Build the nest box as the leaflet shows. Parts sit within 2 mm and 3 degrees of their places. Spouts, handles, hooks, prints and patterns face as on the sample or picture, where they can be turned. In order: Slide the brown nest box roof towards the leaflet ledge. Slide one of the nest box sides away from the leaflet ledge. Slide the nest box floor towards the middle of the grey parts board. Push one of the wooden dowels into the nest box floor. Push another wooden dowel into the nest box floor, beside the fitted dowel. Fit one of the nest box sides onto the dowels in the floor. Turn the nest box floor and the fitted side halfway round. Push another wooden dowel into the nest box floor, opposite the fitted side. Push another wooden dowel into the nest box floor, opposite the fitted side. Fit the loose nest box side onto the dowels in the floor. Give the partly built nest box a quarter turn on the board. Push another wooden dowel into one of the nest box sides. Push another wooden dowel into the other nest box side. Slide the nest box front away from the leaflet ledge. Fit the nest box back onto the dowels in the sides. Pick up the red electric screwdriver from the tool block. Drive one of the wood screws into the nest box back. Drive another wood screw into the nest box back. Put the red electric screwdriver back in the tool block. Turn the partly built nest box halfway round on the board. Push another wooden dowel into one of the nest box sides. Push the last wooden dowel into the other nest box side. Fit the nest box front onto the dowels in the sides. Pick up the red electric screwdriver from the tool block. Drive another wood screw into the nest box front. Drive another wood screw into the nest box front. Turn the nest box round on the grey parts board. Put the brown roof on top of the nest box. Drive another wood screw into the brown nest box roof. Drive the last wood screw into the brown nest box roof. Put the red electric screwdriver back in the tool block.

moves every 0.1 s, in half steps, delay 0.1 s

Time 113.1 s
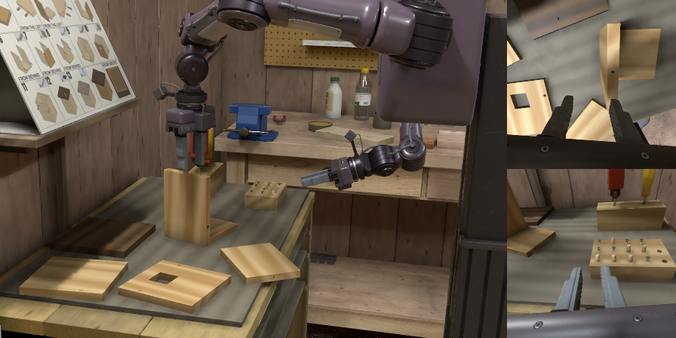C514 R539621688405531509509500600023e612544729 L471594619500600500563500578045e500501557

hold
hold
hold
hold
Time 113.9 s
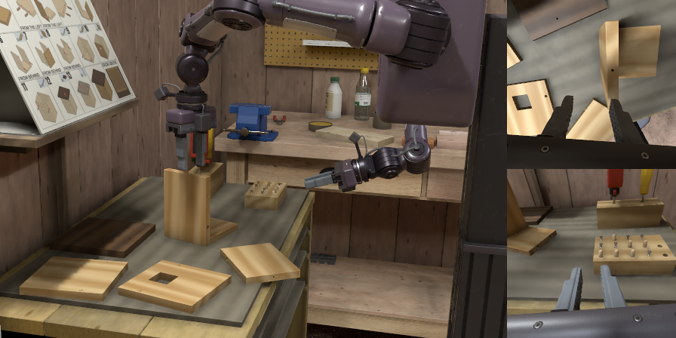C514 R540621687406531511511500599023e615544725 L471594620500600500564500576045e499501555

hold
hold
hold
R501496496e499502504 L501496496e501506501
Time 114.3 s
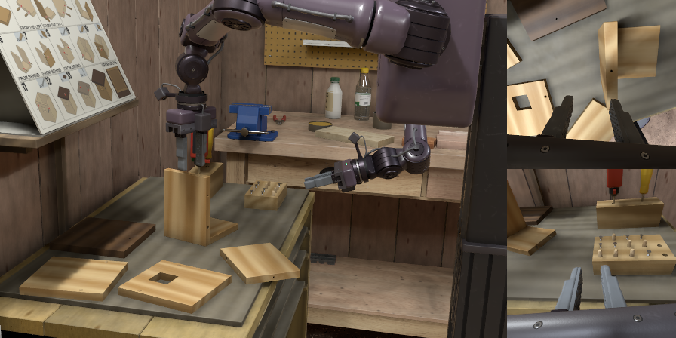C514 R540622688406531511511500599023e615544725 L471594620500600499565500576045e499501556

Re499504507 Le501510501
Re500506508 Le503514500
Re502506510 Le504516501
Re502508510 L503498497e504518501
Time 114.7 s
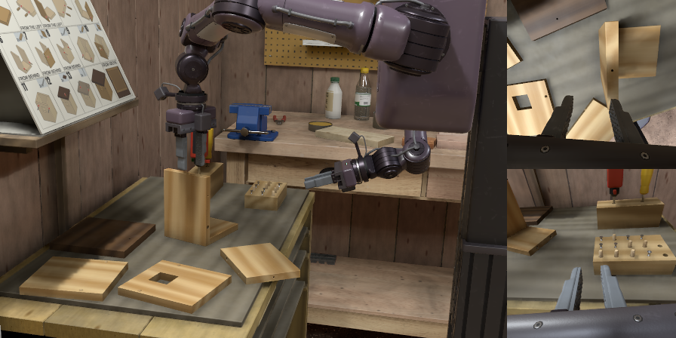C514 R540621687406531511512500599023e615545726 L471594620500600500564500576045e499503555

Re502508510 Le504518501
Re500508508 Le504518501
Re499508507 Le503516503
Re500506506 L500500497e503514503
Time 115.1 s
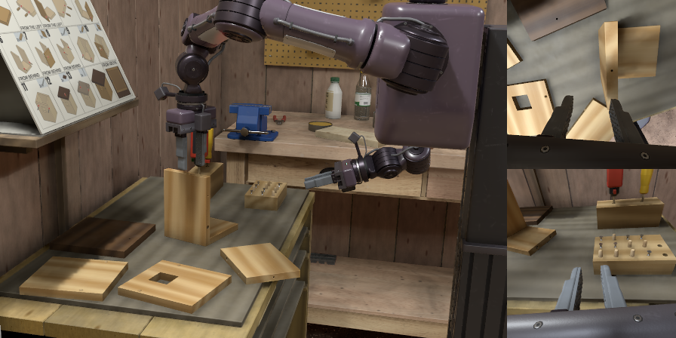C514 R540621687406531511512500599023e615547729 L471594620500600500565500576045e501508554

R501500499 Le503508505
L503500497
hold
hold
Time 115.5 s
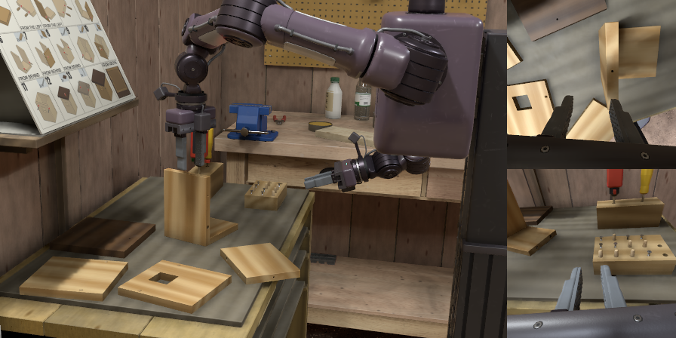C514 R540621687406531511512500599023e615548729 L471594620500600500565500576045e501508554

hold
R489498501500496497500 L502498486503508500535
R473498503500490494500 L504498474506516500500e501492469
R454492510500486494500 L505498459510528501500e506480446
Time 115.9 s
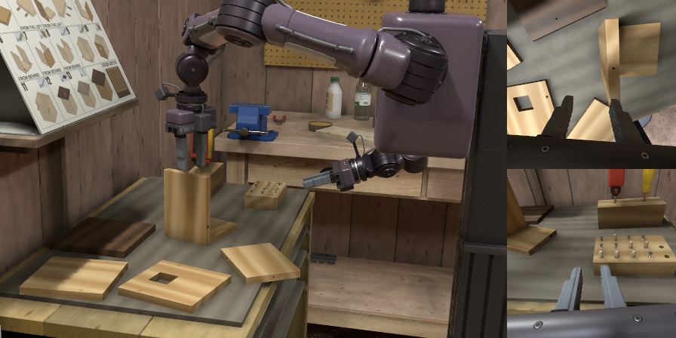C514 R537621688406533508508500600023e615545730 L471594618500600502569499572045e501507551

R437488516500484497500 L507498444513540501500e507486426
R437490519500486503500 L507500444517544499500e508498419
R449496518500490506500 L507508450518546498500
R468502512 L504518463521546497500
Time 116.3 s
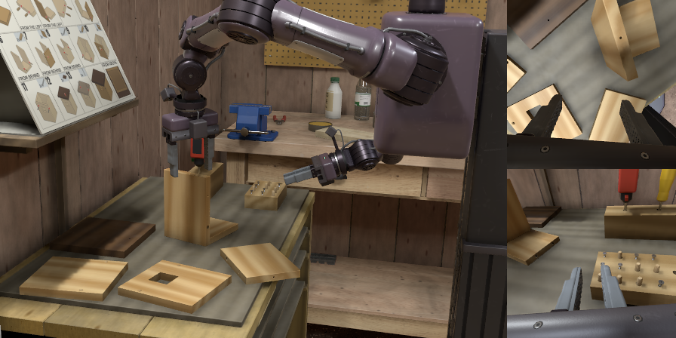C514 R525620692405532499499500600023e614539731 L472594608502599511586493550078e503506537

R486506506500498503500 L500530476524546494500
R496506502 L497548492527544494500
L495566506528542496500
L490580520527542497500
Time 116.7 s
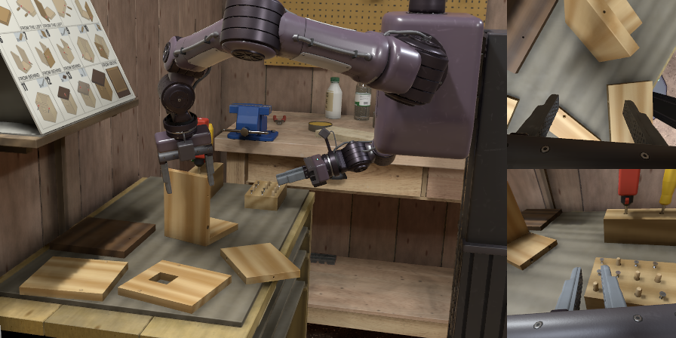C514 R522621693405531497497500600023e613540731 L471605605514595529598482511080e503514525

L486588530526544501500
L482588541524544506500
L481584548523544510500
L480576552521544513500
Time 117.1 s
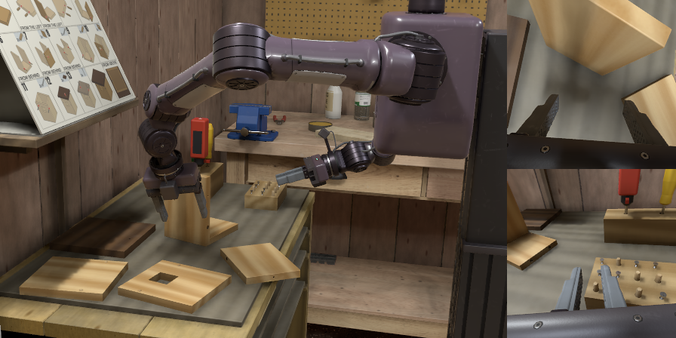C514 R522621693405531497497500600023e613540731 L468622612522589539597485480080e500523532

L481566551516542515500
L488554549512534514500
L495542541509524511500
L502528528505512507500
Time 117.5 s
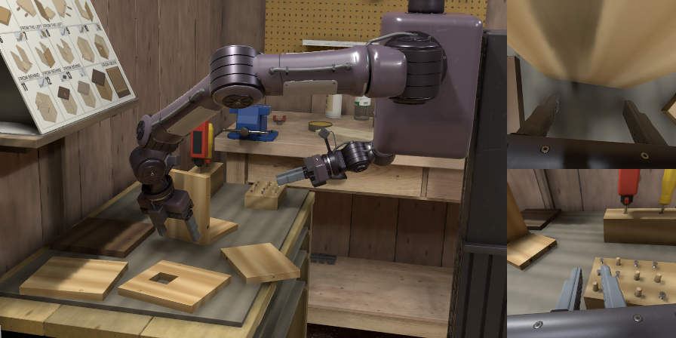C514 R522621694405531497497500600023e613540731 L464637624526587542587498450080e498536551

L505514515503504503500
L506506505
hold
hold
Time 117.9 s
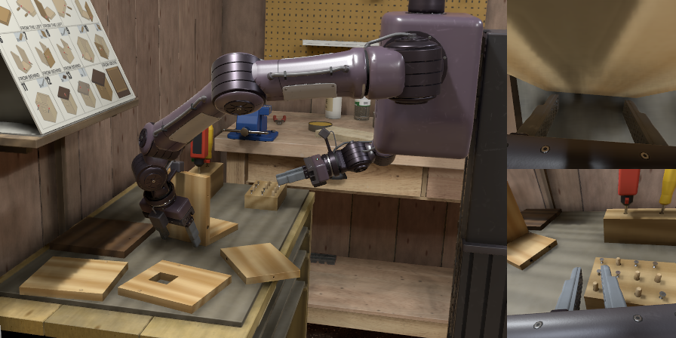C514 R522621693405531497497500600023e613540731 L465640627526587543586500448080e498538553

hold
R499502499
R493508499
R489514501503500500500 L501498496
R487520502
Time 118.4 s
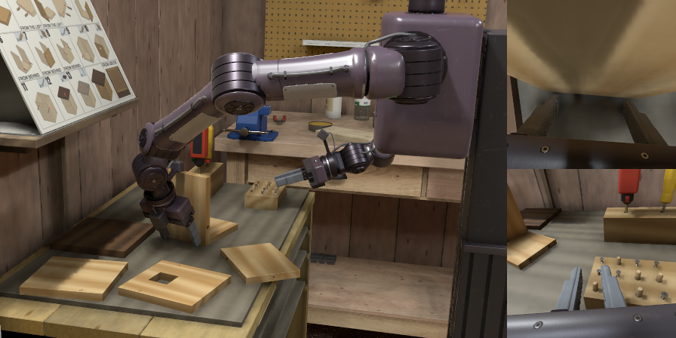C514 R521623694405531497497500600023e613541731 L465640627526587543586500448080e498538553

R492520500
R496518499
R499514499
R501510499500502500478
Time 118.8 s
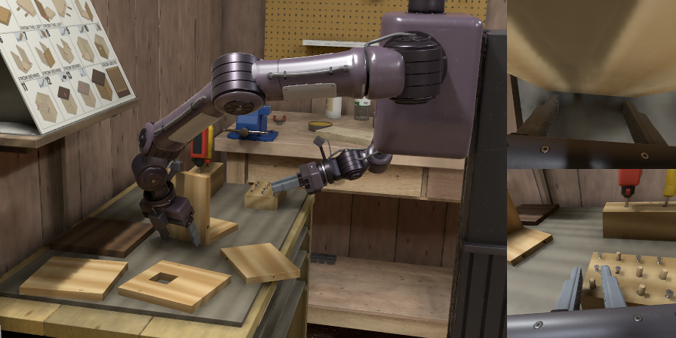C514 R519627694405531497497499600023e612545731 L465640627526587543586500448080e498538553

hold
hold
hold
hold
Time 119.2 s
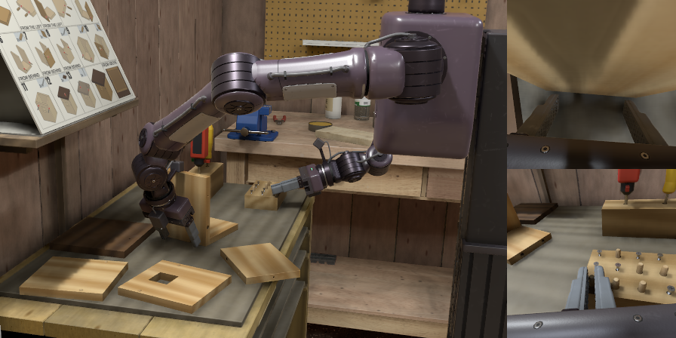C514 R519628694405531498498499600007e611547730 L465639627526587543586500448080e498538553

hold
hold
R501492499
R501484499
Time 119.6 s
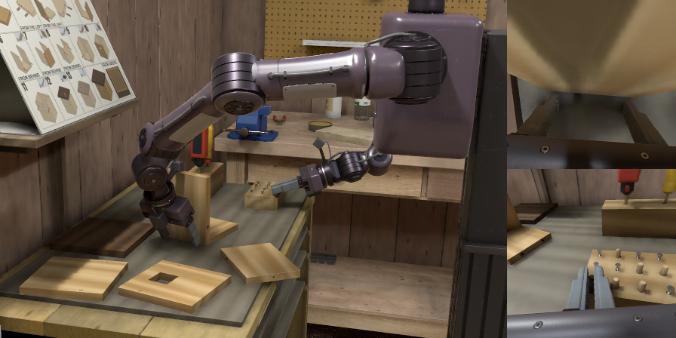C514 R519628694405531498498499600006e611547730 L465640627526587543586500448080e498538553

R503476497
R501468496
R500466494496500499500
R498468493489502498500
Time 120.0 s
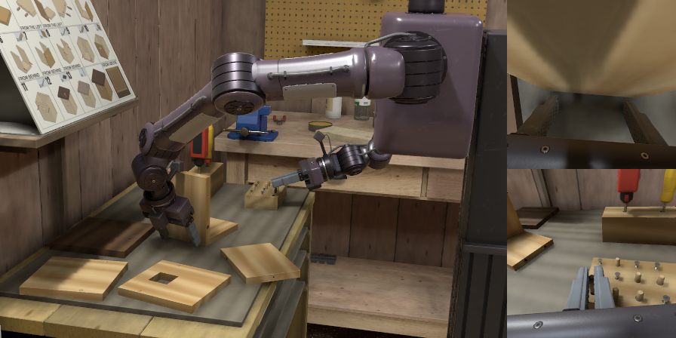C514 R519623694405531498498500600006e612543731 L465640627526587543586500448080e498538553

R495476488478506494500
R490484481467508489500
R486492477460510485500
R486496474455510484500
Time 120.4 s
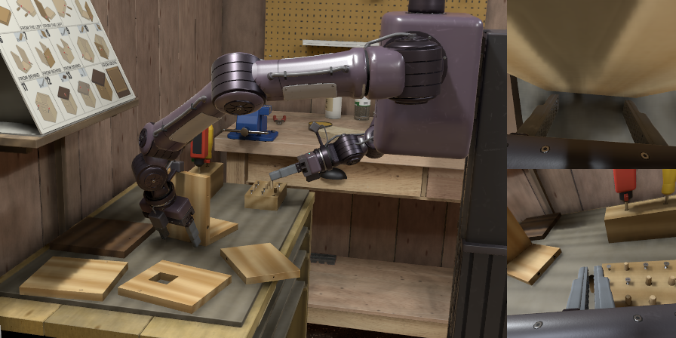C514 R516618691408538495505524597006e613536732 L465640627526587543586500448080e498538553

R486496474454510483500
R486498474455512481500
R484498473456512480500
R486498471456512477500
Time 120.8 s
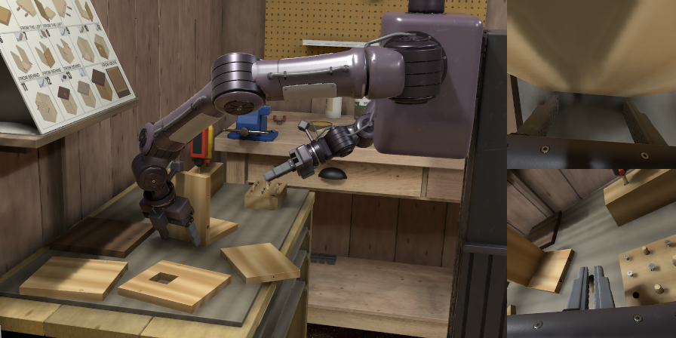C514 R513618685413548488518554582006e613533732 L465640627526587543586500448080e498538553

R486500471459514474500
R483500471460514472500
R483502471462516471500
R483504471464516468500
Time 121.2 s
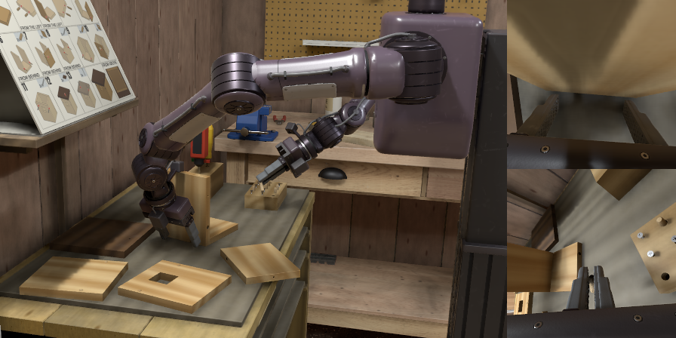C514 R509619679422560481539570560006e612533732 L465640627526587543586500448080e498538553

R483504474467518465500
R483506477470520462500
R485506478472522462500
R486506479477522460500
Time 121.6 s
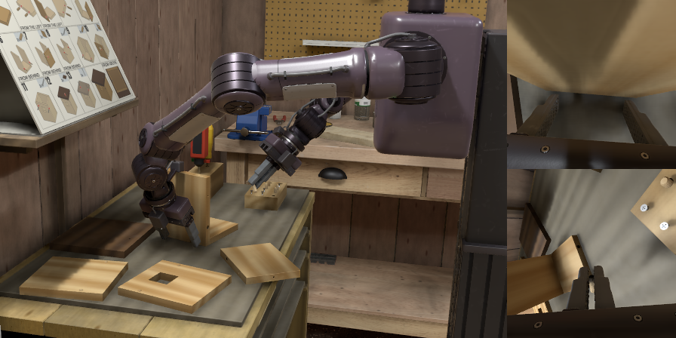C514 R505620675435572476562568539006e608538732 L465640627526587543586500448080e498538553

R486508482479524460500
R486508485482526460500e429548490
R487506488485530460500
R487506491487532461500
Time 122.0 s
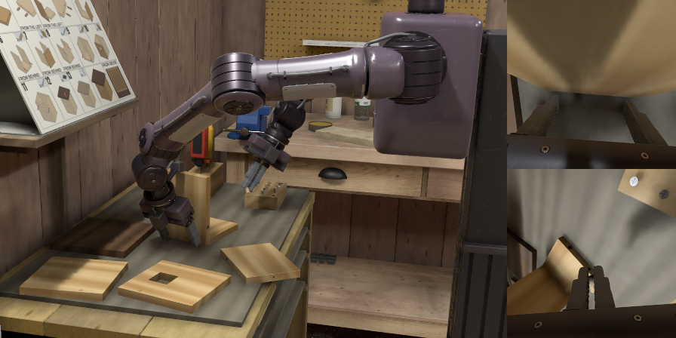C514 R501621672454585474585551515006e596548731 L465640627526587543586500448080e498537553

R488510492488532462500
R487512496488534465500
R487512499490538469500
R486514501489540471500
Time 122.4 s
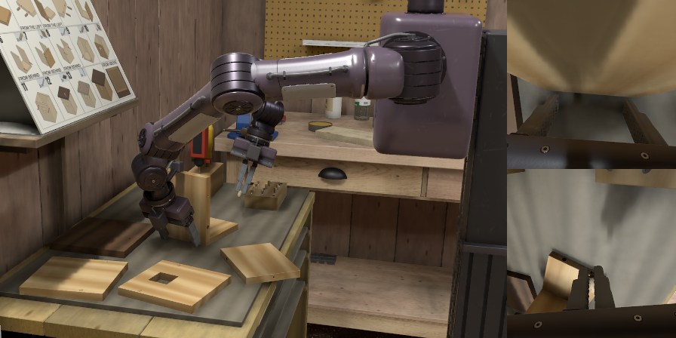C514 R497624671473593475596523483006e579557726 L465640627526587543586500448080e498537552

R485518502489542474500e452512478
R483520501489540477500e458500484
R483522495491534484500e462500485
R482524490492526488500e468512482
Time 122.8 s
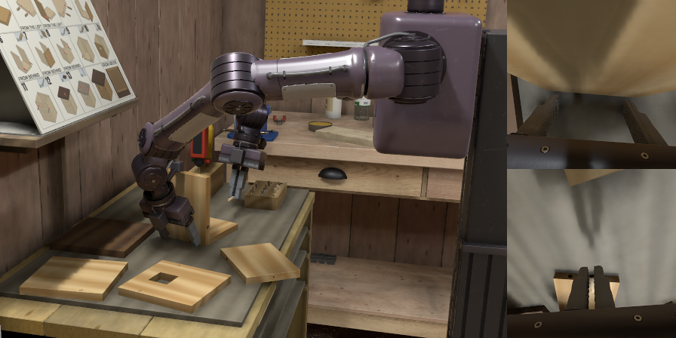C514 R493628671482595474590505457006e572558723 L465639627526587543586500448080e498537552

R487522488495514493500
R492516488500506497500
R497508492
hold
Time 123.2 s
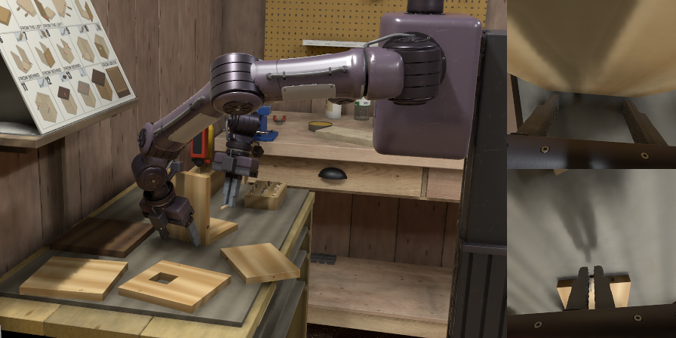C514 R490633669484595473586499448006e567560720 L465639627526587543586500448080e498537552

hold
R508502494
R514510488
R522518482
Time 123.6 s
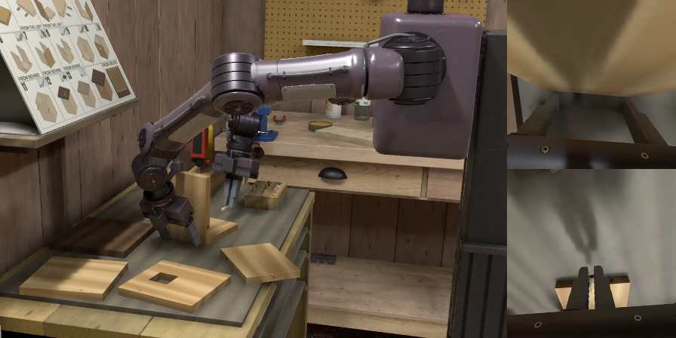C514 R491634668484595473586500448006e567560720 L465639627526587543586500448080e498537552

R526524477 L503500500
R522524479
R513520482
R505512486
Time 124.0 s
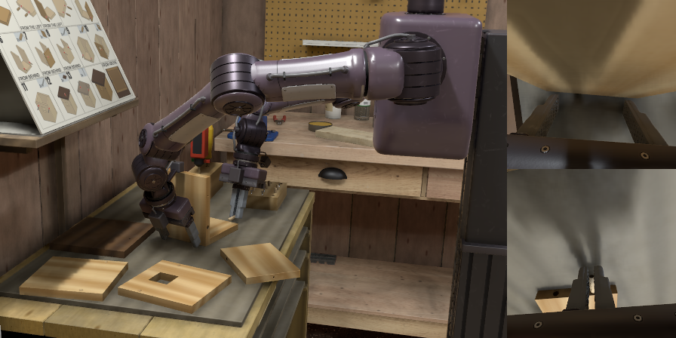C514 R495639664484595473586500448006e570563720 L465640627526587543586500448080e498538553

R499506489
R498502490 L503498500
R497500492
R498498493 L504498501
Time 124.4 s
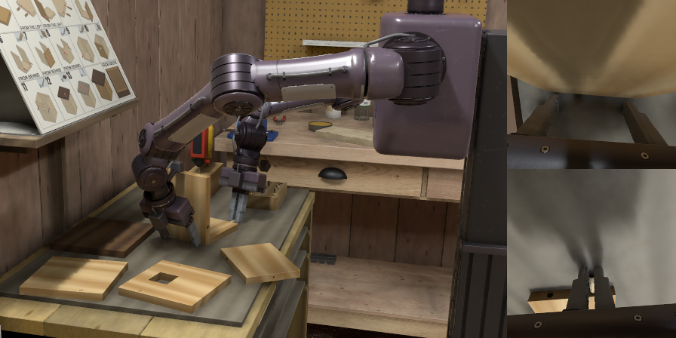C514 R495640662484595473586500449006e569564719 L465640627526587543586500448080e498538553

R498498493
R500498492 L504498501
R498498490 L504498501
R497498492 L504498501
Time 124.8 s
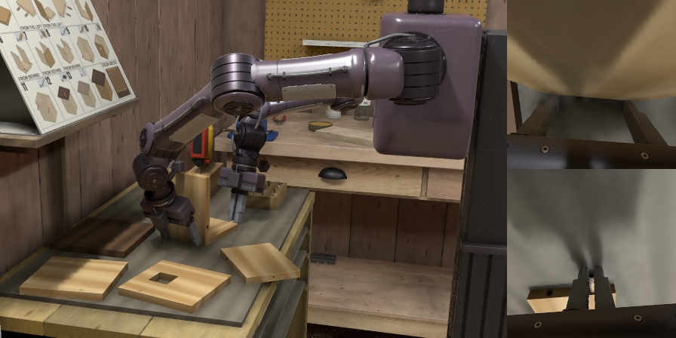C514 R494640661484595473586500448006e568564718 L465640627526587542586500448080e498538553

R498498493
R498498493
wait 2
R498498493 L506498503
R498498490
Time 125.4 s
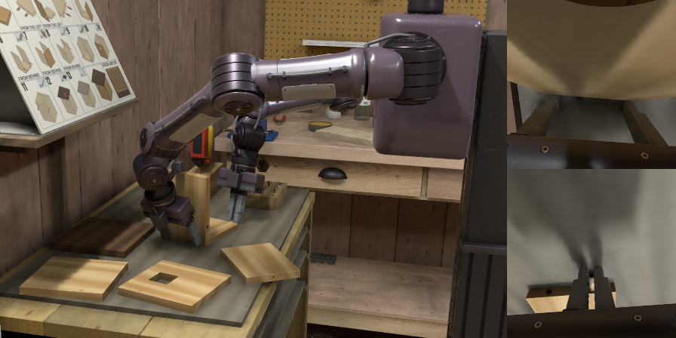C514 R494640661485595474586500448006e567564717 L465640627526587542586500448080e498538553

R495498488 L507498507
R493498483 L509498508
R490498481 L512498511
R490500478 L512498514
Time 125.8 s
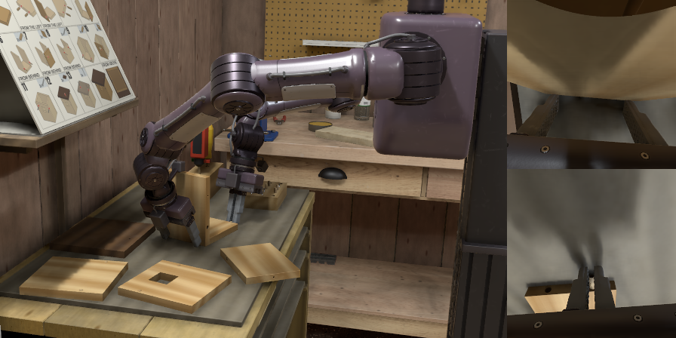C514 R493640659485595474586500448006e566565717 L465640627526587542586500448080e498538553

R489500477 L514498515
R489500477 L514498518
R489500477 L515498519
R490500478
